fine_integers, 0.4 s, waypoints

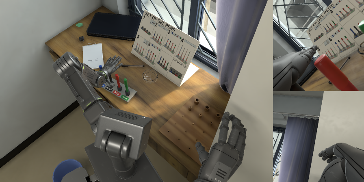R 235 -120 1640, 53 74 -42, 65 -3 76, 81, tips 13 -10 103, 18 89 104, 3 90 105, -11 90 102, -24 88 86. L 292 676 986, 38 27 -88, -73 -51 -47, 23, tips 47 -87 62, 22 -121 81, 4 -126 89, -15 -122 82, -34 -103 72. Base. Camera 5 -276 2165, 22 53 -82, 87 -49 -8
23510,-12015,164016,14753,21719,16733,8060,1257,-1037,10329,1774,8902,10426,333,8964,10527,-1053,8993,10217,-2366,8786,8575,29182,67579,98613,-23887,12462,-3079,2336,4663,-8738,6249,2225,-12059,8134,371,-12609,8924,-1484,-12192,8192,-3372,-10309,7153,0,0,0

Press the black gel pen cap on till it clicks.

23483,-12065,164005,14765,21717,16746,8060,1252,-1034,10329,1776,8898,10428,330,8961,10529,-1056,8989,10218,-2367,8783,8577,29328,67570,96520,-23890,12451,-3070,2336,4650,-8742,6252,2222,-12066,8126,371,-12877,8559,-1479,-12190,8195,-3379,-10330,7131,7,-5,-2
